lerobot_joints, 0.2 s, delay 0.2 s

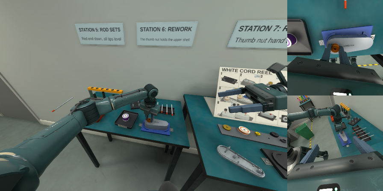R joints 46 50 -14 94 -63 90 -42, 472 -228 313, 9 90 -42, 98 -15 -10, 110. L joints 72 16 -74 71 70 -94 -147, 542 75 71, 1 0 -100, -32 -95 0, 25. Torso joints 403. Base. Camera 116 19 529, 82 18 -55, 21 -98 0
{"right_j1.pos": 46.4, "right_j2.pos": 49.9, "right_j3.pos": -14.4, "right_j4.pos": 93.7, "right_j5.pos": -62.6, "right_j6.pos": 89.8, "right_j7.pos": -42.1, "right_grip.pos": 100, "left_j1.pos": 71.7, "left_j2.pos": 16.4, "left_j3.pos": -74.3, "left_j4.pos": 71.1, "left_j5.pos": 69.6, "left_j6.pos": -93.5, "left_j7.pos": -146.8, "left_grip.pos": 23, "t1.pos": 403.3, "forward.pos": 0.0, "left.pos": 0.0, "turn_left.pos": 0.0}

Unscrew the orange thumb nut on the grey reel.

{"right_j1.pos": 46.4, "right_j2.pos": 49.9, "right_j3.pos": -14.4, "right_j4.pos": 93.7, "right_j5.pos": -62.6, "right_j6.pos": 89.8, "right_j7.pos": -42.1, "right_grip.pos": 100, "left_j1.pos": 69.3, "left_j2.pos": 15.7, "left_j3.pos": -70.1, "left_j4.pos": 71.3, "left_j5.pos": 66.0, "left_j6.pos": -96.0, "left_j7.pos": -109.1, "left_grip.pos": 0, "t1.pos": 403.3, "forward.pos": -0.2, "left.pos": -0.1, "turn_left.pos": 0.0}
